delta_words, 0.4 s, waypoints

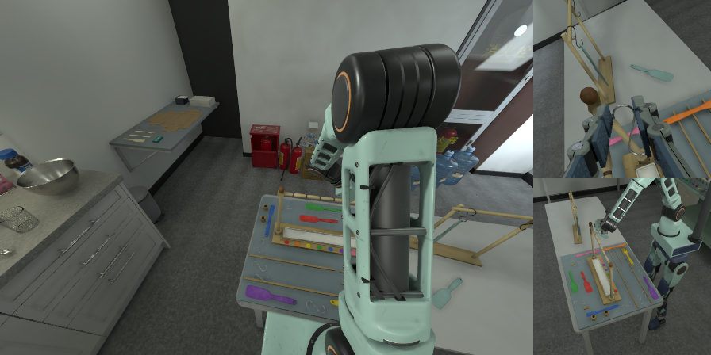R 390 488 387, 81 56 -15, -26 12 -96, 27. Base. Camera 1599, 0 67 74, 100 0 0

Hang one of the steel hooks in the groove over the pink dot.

R right 2 down 7 away 28 tipaway 1 ccw 1 close 2 B500500500
